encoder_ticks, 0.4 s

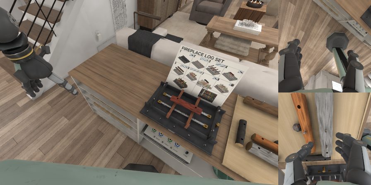R joints 98 101 -115 86 -73 0 -75, 288 -678 115, 0 1 -100, -87 50 0, 61, tips 0 -40 145, 23 39 147, 0 39 147, -23 39 147. L joints 160 62 -140 131 -84 31 -123, 376 342 383, 0 0 -100, 0 -100 0, 126, tips 0 76 145, 23 -74 147, 0 -74 147, -23 -74 147. Torso joints 748. Base. Camera 127 5 732, 60 5 -80, 8 -100 0
3165,3198,741,3029,1218,2048,1197,61,0,-40,145,23,39,147,0,39,147,-23,39,147,3873,2752,454,3539,1088,2401,649,126,0,76,145,23,-74,147,0,-74,147,-23,-74,147,748,0,0,2048

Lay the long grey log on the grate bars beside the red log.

3117,3194,722,2857,1274,2124,1042,62,0,-40,145,23,39,147,0,39,147,-23,39,147,3874,2751,455,3537,1087,2404,648,126,0,76,145,23,-74,147,0,-74,147,-23,-74,147,746,0,0,2048
